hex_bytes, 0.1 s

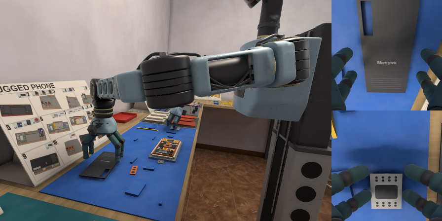R 52 312 1022, -25 97 7, 27 0 96, 40, tips 19 -28 112, 19 28 112, -19 28 112, -19 -28 112. L -192 287 573, 1 100 0, -100 1 9, 90, tips 19 53 131, 19 -53 131, -19 -53 131, -19 53 131. Base. Camera 326, 1 21 98, 100 -6 0

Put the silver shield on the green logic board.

7F980280E800800800B27800800800800800800800800800800800800800800800800800800325800800800800800800800800800800800800800800800
